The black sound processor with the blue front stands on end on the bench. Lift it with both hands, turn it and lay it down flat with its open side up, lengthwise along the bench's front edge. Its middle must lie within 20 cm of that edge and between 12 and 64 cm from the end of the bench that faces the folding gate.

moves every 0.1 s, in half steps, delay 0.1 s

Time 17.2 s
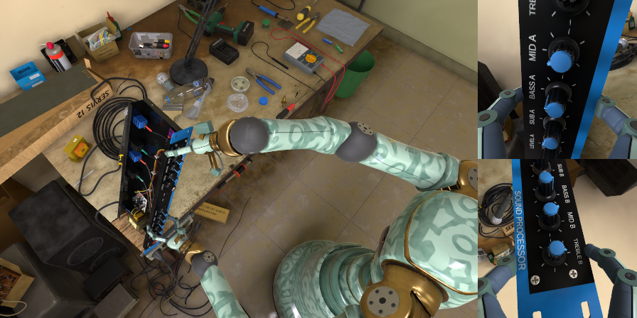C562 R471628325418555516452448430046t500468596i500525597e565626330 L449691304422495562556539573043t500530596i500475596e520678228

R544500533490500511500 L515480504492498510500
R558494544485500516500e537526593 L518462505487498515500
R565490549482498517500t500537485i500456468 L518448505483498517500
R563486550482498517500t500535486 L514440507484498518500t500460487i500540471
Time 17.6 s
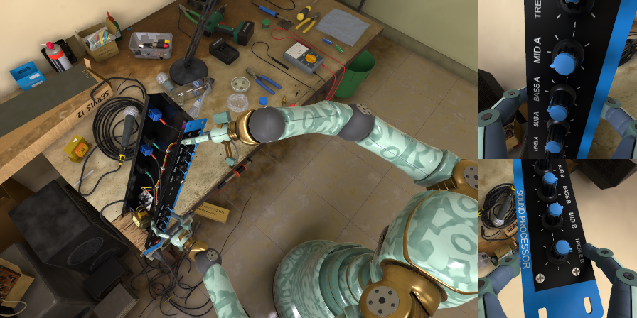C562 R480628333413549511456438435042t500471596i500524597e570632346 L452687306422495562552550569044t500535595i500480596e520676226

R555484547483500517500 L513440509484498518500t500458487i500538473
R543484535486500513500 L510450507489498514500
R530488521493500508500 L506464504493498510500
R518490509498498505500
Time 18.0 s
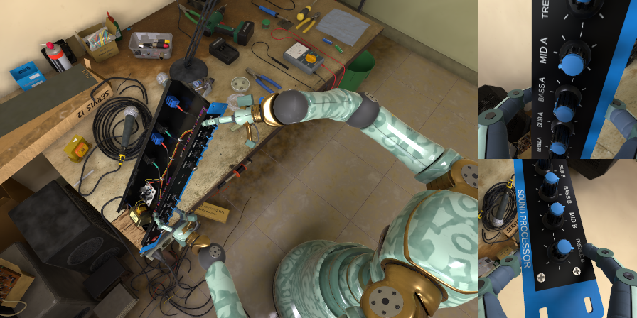C562 R488627341409542506463427443042t500471595i500525597e579637360 L455679307423494563547561563044t500537594i500482595e517670224

L501484502
Li500535474
R509492500501500502500 L498488501
hold
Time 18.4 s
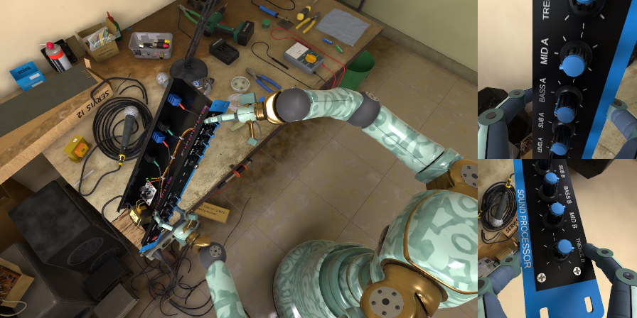C562 R489626342409540506464426444042t500471595i500525598e581638361 L455678308423494564547563562044t500538594i500483595e517669224

hold
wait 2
R502494495504498498500 L499496498503496501500
R496498486506498495500 L496504495505498497500
R483502473510500493500 L490520492510498493500
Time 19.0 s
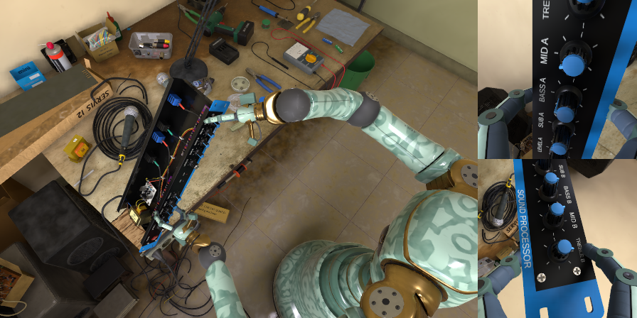C562 R489626342409541506463426444042t500471595i500525598e580638361 L455678308423495563547563562044t500538594i500483595e517669224

R472504462515500489500 L486530489515498491500
R465502457517498485500 L489536490518498487500
R464500455517498485500 L490534492518496487500
R465496457516498488500 L489526494516496488500e503520521
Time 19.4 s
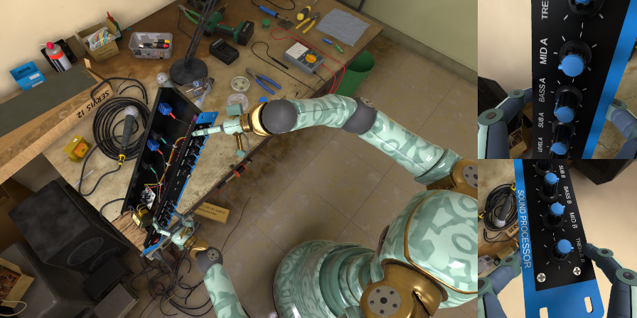C562 R483628336412547509458433439042t500471595i500525598e573634352 L453684306423495563551555566044t500538594i500483595e519674225

R465494463514500491500 L488518497513498490500
R470494470511500490500 L488514497511498490500t500456488i500536473
R475498479509500491500 L488514499509498491500t500456487i500537472
R481504487506500493500t500533488i500455466 L490510498
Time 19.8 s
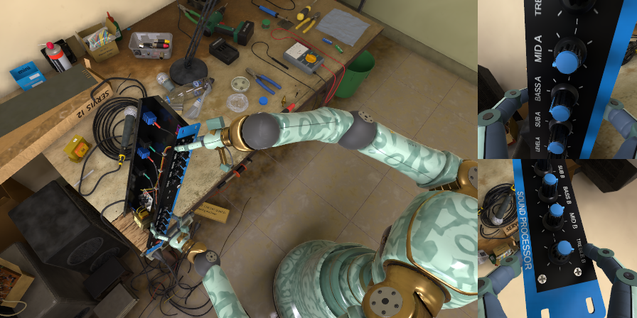C562 R475627326416553514453445431042t500472595i500525597e567628337 L451690304422495562555542572044t500535594i500480595e520677227

R488506492t500526493i500460479 L493508499503500497500t500458487i500539471
Rt500508499i500483497
R495508503501502497500t500498500i500500501 Lt500459488
Rt500495500i500502500
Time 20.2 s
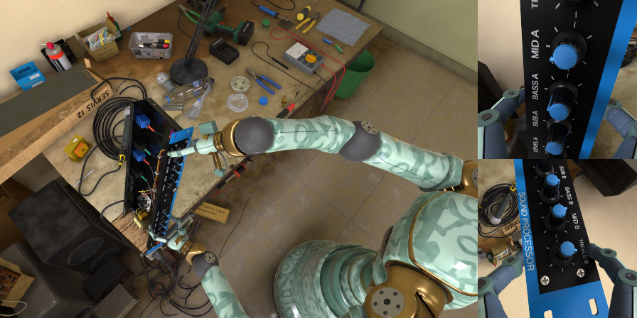C562 R473626324418554515452448429043t500473595i500527597e565626330 L450690304422496562556538574044t500534594i500479595e520677228

Rt500493500i500504500
Rt500487500i500514499
Rt500490501i500514499
Rt500494501i500513499
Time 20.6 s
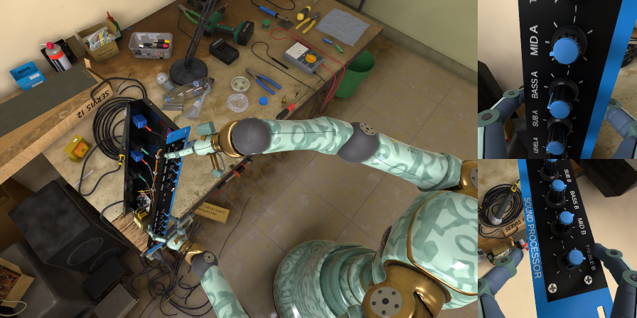C562 R472627324418555516452448429057t500465595i500533597e565626330 L449691304422496562556538574043t500533594i500479595e520678228

Ri500509499
Ri500501500
R506496499i500496500
Ri500495501
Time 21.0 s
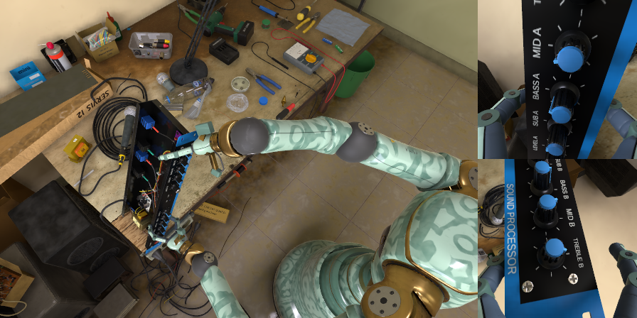C562 R471628324418555516451448429075t500459596i500546596e565626330 L449692304422496562556538573043t500534594i500480595e520678228

hold
Ri500498500
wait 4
R504500500
hold
hold
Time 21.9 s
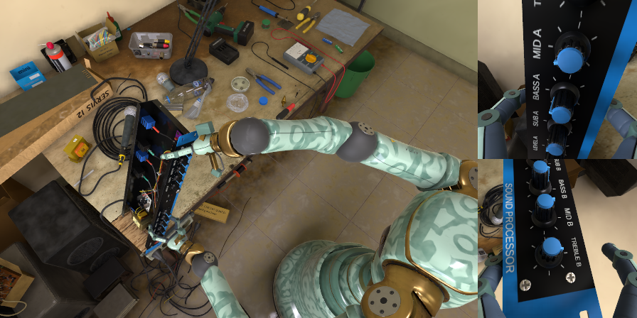C562 R471628324418555516451448430070t500459596i500540597e565626330 L449692304422496562556538573044t500534594i500480595e520678228

R504498500
hold
R507498501500502500500
R513500500498506501500
R517500499499506503500t500502501i500495501
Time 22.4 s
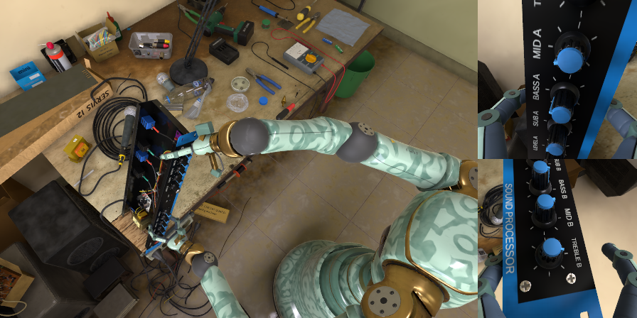C562 R471627324418556516451449430070t500459596i500540597e565626329 L449692304422496562556538573044t500534594i500480595e520678228

R519500498499506503500t500510501i500483501
R517500499499506503500t500503500i500496500
Rt500512500i500481499
R506498499500502500500t500499499i500506499
